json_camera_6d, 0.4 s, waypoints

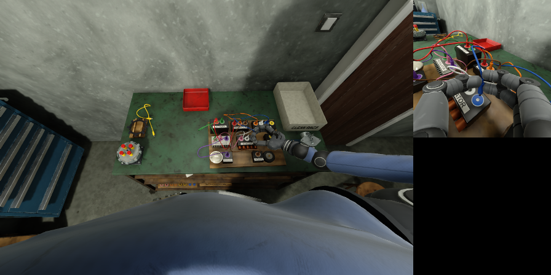R 275 -31 928, -71 -37 59, 64 -70 32, 0, tips 0 -12 159, 15 9 159, -15 12 161. Base. Head 0 62. Camera 1738, -1 -47 -88
{"arm": {"position": [0.275, -0.031, 0.928], "rotation": [-0.293, -0.608, -0.738, 0.635, -0.701, 0.325], "gripper": 0.000, "thumb": [0.000, -0.012, 0.159], "index": [0.015, 0.009, 0.159], "middle": [-0.015, 0.012, 0.161]}, "base": [0.000, 0.000, 0.000], "head": [0.000, 1.082]}

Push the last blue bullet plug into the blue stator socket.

{"arm": {"position": [0.275, -0.028, 0.934], "rotation": [-0.292, -0.608, -0.738, 0.635, -0.700, 0.325], "gripper": 0.000, "thumb": [0.000, -0.008, 0.157], "index": [0.015, 0.007, 0.158], "middle": [-0.015, 0.006, 0.159]}, "base": [0.000, 0.000, 0.000], "head": [0.000, 1.082]}
